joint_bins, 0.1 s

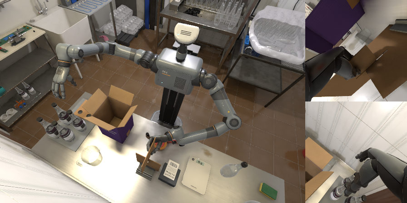R joints -11 88 40 99 98 -71 0, 514 -527 484, 18 10 -98, 98 12 19, 96, tips 17 -13 122, 29 106 123, 6 107 125, -18 107 121. L joints 38 58 -71 106 -77 -25 42, 581 35 240, 100 -7 4, 6 99 13, 0, tips 17 -39 123, 24 -54 125, 6 -52 125, -13 -50 121. Torso joints 757. Base. Camera 841 112 1195, -53 -19 -83, -39 92 4

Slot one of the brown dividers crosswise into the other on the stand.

128 128 128 128 128 128 128 255 128 128 128 128 128 128 128 128 128 128 128 128 129 125 123 120 116 124 140 0 128 128 128 128 128 128 128 128 128 128 128 128 128 128 128 128
